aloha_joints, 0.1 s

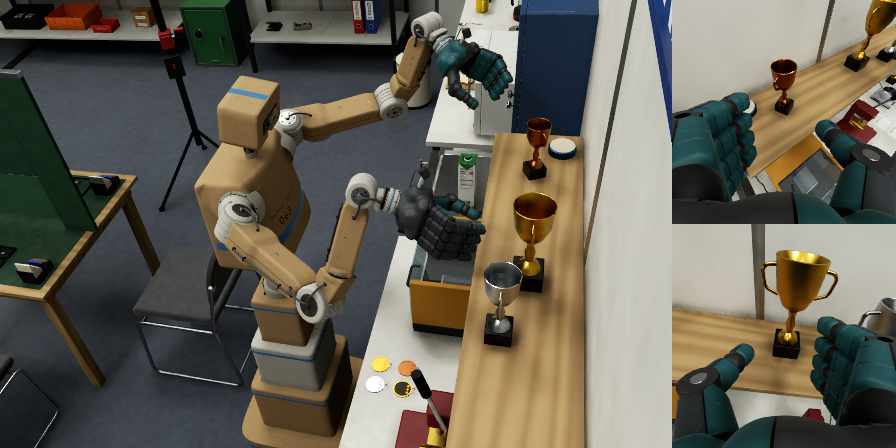R joints 64 44 103 33 -93 105, 707 -308 737, 94 2 -33, 6 -99 11, 84, tips 0 -56 181, 43 54 184, 14 54 184, -14 54 184, -43 54 184. L joints 80 44 79 -115 97 -93, 692 212 784, 70 -51 -50, -59 -81 0, 88, tips 0 58 180, 43 -56 184, 14 -56 184, -14 -56 184, -43 -56 184. Torso joints 702. Camera 821 -1448 1794, -27 70 -66, 96 26 -12
[1.389, 0.763, 1.386, -2.004, 1.687, -1.616, 0.56, 0.000, 0.058, 0.180, 0.043, -0.056, 0.184, 0.014, -0.056, 0.184, -0.014, -0.056, 0.184, -0.043, -0.056, 0.184, 1.116, 0.761, 1.795, 0.571, -1.620, 1.838, 0.54, 0.000, -0.056, 0.181, 0.043, 0.054, 0.184, 0.014, 0.054, 0.184, -0.014, 0.054, 0.184, -0.043, 0.054, 0.184, 0.702]

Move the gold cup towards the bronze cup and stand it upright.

[1.389, 0.762, 1.385, -2.005, 1.687, -1.616, 0.57, 0.000, 0.059, 0.180, 0.043, -0.056, 0.184, 0.014, -0.056, 0.184, -0.014, -0.056, 0.184, -0.043, -0.056, 0.184, 1.107, 0.747, 1.765, 0.556, -1.587, 1.819, 0.46, 0.000, -0.049, 0.181, 0.043, 0.045, 0.184, 0.014, 0.045, 0.184, -0.014, 0.045, 0.184, -0.043, 0.045, 0.184, 0.702]
